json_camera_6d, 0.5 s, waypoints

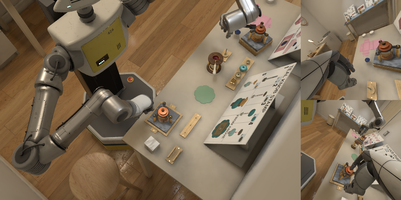R -32 47 1232, 9 44 89, 74 -63 24, 31, tips 13 18 134, 16 84 136, 7 47 80, -11 43 71. L 370 -323 1399, 8 44 89, -3 90 -44, 18, tips 16 -33 135, 25 -68 135, 7 -68 135, -11 -43 72. Base. Camera 1301, -8 -44 -89
{"right": {"position": [-0.032, 0.047, 1.232], "rotation": [-0.669, -0.637, 0.383, 0.738, -0.632, 0.237], "gripper": 0.031, "thumb": [0.013, 0.018, 0.134], "index": [0.016, 0.084, 0.136], "middle": [0.007, 0.047, 0.080], "ring": [-0.011, 0.043, 0.071]}, "left": {"position": [0.370, -0.323, 1.399], "rotation": [0.996, -0.007, -0.086, -0.032, 0.897, -0.442], "gripper": 0.018, "thumb": [0.016, -0.033, 0.135], "index": [0.025, -0.068, 0.135], "middle": [0.007, -0.068, 0.135], "ring": [-0.011, -0.043, 0.072]}, "base": [0.000, 0.000, 0.000]}

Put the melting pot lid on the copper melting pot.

{"right": {"position": [-0.043, 0.050, 1.227], "rotation": [-0.671, -0.641, 0.373, 0.737, -0.630, 0.244], "gripper": 0.034, "thumb": [0.014, 0.016, 0.134], "index": [0.016, 0.086, 0.135], "middle": [0.007, 0.047, 0.080], "ring": [-0.011, 0.044, 0.070]}, "left": {"position": [0.370, -0.323, 1.399], "rotation": [0.996, -0.007, -0.086, -0.032, 0.897, -0.441], "gripper": 0.018, "thumb": [0.016, -0.033, 0.135], "index": [0.025, -0.068, 0.135], "middle": [0.007, -0.068, 0.135], "ring": [-0.011, -0.043, 0.071]}, "base": [0.000, 0.000, 0.000]}
